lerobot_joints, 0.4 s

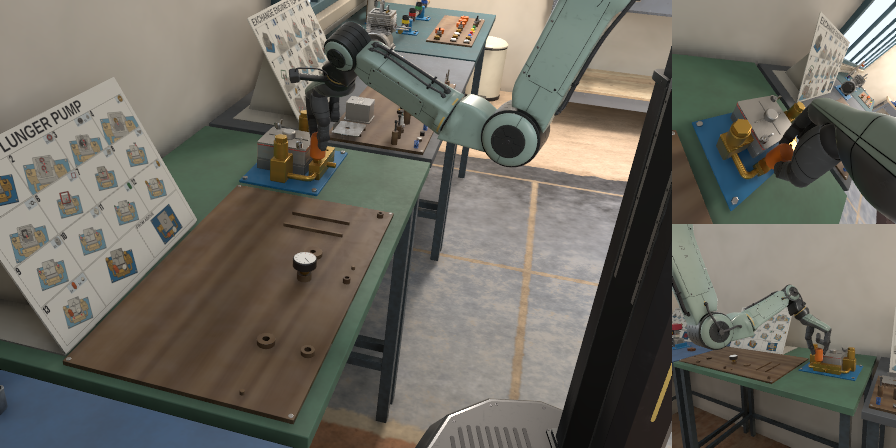R joints 27 10 102 -27 -86 45, 522 -313 895, 1 0 -100, 24 -97 0, 13, tips 14 34 148, 22 79 150, 8 54 76, -13 51 68. Torso joints 710. Base. Camera 496 1088 1458, -2 -88 -48, -100 -1 6
{"j1.pos": 26.9, "j2.pos": 10.1, "j3.pos": 102.0, "j4.pos": -27.0, "j5.pos": -86.1, "j6.pos": 45.0, "grip.pos": 11, "thumb_x.pos": 13.9, "thumb_y.pos": 34.1, "thumb_z.pos": 147.8, "index_x.pos": 21.8, "index_y.pos": 78.7, "index_z.pos": 150.3, "middle_x.pos": 8.4, "middle_y.pos": 53.7, "middle_z.pos": 76.1, "ring_x.pos": -13.5, "ring_y.pos": 50.9, "ring_z.pos": 67.8, "t1.pos": 710.2, "forward.pos": 0.0, "left.pos": 0.0, "turn_left.pos": 0.0}

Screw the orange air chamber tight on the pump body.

{"j1.pos": 24.7, "j2.pos": 12.2, "j3.pos": 99.3, "j4.pos": -32.3, "j5.pos": -91.4, "j6.pos": 55.0, "grip.pos": 0, "thumb_x.pos": 25.0, "thumb_y.pos": 61.2, "thumb_z.pos": 139.8, "index_x.pos": 25.2, "index_y.pos": 51.1, "index_z.pos": 139.6, "middle_x.pos": 8.4, "middle_y.pos": 54.2, "middle_z.pos": 75.5, "ring_x.pos": -13.5, "ring_y.pos": 51.7, "ring_z.pos": 67.0, "t1.pos": 710.2, "forward.pos": -0.1, "left.pos": 0.0, "turn_left.pos": 0.0}
